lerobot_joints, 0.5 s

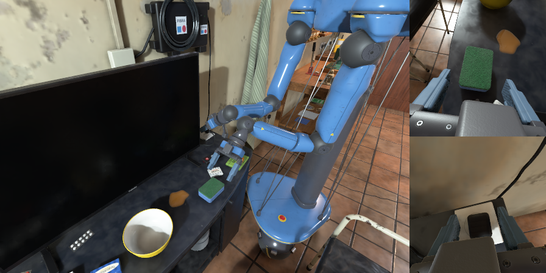R joints -32 11 92 -46 -93 75, 543 -115 793, 47 -56 -68, -76 -65 0, 64. L joints -11 -4 113 -39 -79 53, 516 274 813, 52 53 -67, 71 -70 0, 88. Torso joints 598. Camera 612 846 1370, -5 -83 -55, -100 6 0
{"right_j1.pos": -32.2, "right_j2.pos": 10.8, "right_j3.pos": 91.8, "right_j4.pos": -46.4, "right_j5.pos": -92.7, "right_j6.pos": 75.1, "right_grip.pos": 68, "left_j1.pos": -10.6, "left_j2.pos": -4.1, "left_j3.pos": 112.6, "left_j4.pos": -38.8, "left_j5.pos": -79.4, "left_j6.pos": 52.9, "left_grip.pos": 94, "t1.pos": 597.9}

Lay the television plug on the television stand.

{"right_j1.pos": -32.1, "right_j2.pos": 10.7, "right_j3.pos": 91.5, "right_j4.pos": -46.3, "right_j5.pos": -92.3, "right_j6.pos": 75.2, "right_grip.pos": 68, "left_j1.pos": -10.6, "left_j2.pos": -4.1, "left_j3.pos": 112.6, "left_j4.pos": -38.8, "left_j5.pos": -79.4, "left_j6.pos": 52.9, "left_grip.pos": 94, "t1.pos": 597.9}
